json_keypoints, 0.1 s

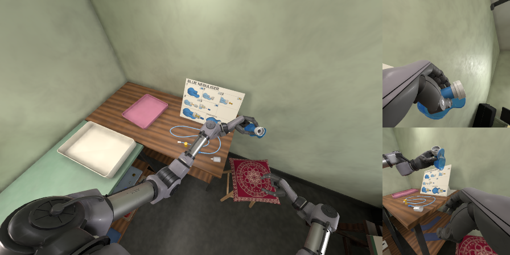R 560 -188 89, -23 75 -62, 83 48 27, 41, tips 15 19 124, 23 75 125, 5 75 125, -11 40 66, -27 37 60. L 695 1 288, 25 -95 -19, -84 -11 -54, 21, tips 9 -26 124, 22 -62 125, 5 -63 124, -12 -44 56, -28 -40 51. Base. Head 37 56. Camera 217 43 826, 45 34 -83, 60 -80 0
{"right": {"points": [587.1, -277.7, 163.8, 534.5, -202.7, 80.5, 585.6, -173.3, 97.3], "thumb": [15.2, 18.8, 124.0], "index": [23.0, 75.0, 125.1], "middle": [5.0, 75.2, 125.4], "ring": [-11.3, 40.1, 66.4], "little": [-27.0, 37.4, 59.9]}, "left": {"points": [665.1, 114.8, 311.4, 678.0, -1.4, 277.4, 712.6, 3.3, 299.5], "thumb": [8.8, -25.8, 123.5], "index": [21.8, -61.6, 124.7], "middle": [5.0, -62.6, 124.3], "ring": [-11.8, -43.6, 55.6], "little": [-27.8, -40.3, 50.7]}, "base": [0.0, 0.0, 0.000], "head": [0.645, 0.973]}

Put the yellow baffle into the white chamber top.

{"right": {"points": [586.3, -314.8, 164.5, 530.9, -236.8, 85.7, 585.9, -211.3, 96.4], "thumb": [14.9, 19.0, 124.1], "index": [23.1, 74.7, 125.2], "middle": [5.0, 75.0, 125.1], "ring": [-11.3, 40.6, 66.1], "little": [-27.1, 36.9, 59.5]}, "left": {"points": [692.7, 106.2, 312.9, 705.0, -13.9, 310.2, 729.3, -8.7, 319.6], "thumb": [15.0, -54.9, 113.6], "index": [20.8, -47.2, 119.0], "middle": [5.0, -49.6, 119.2], "ring": [-11.7, -43.2, 55.5], "little": [-27.3, -39.5, 51.4]}, "base": [0.0, 0.1, 0.000]}
